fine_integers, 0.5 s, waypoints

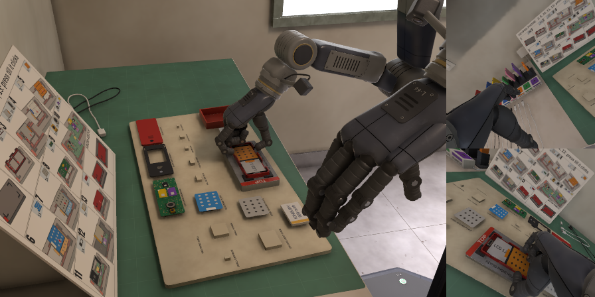R 460 -175 827, -2 8 -100, 100 1 -2, 29, tips 16 16 107, 16 77 107, 6 44 74, -10 40 66, -22 39 60. L 477 260 1049, 0 0 -100, -100 0 0, 96, tips 15 12 123, 21 -106 124, 4 -106 125, -13 -107 122, -28 -104 102. Base. Camera 719 571 1350, -23 -81 -54, -96 27 0
46032,-17535,82652,-21609,-21839,-688,2884,1577,1640,10673,1603,7685,10747,626,4363,7438,-962,4011,6597,-2167,3927,5967,47721,26041,104928,22198,-22167,8,9600,1502,1200,12308,2111,-10567,12423,401,-10620,12530,-1256,-10690,12154,-2816,-10437,10222,0,0,0

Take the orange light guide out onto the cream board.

46086,-17572,82307,-21613,-21841,-682,2510,1577,1940,10573,1603,7385,10647,626,4363,7238,-968,4015,6529,-2067,3927,5867,47719,26047,104925,22195,-22166,12,9600,1501,1199,12308,2112,-10567,12423,401,-10620,12530,-1257,-10690,12154,-2817,-10436,10223,11,5,3
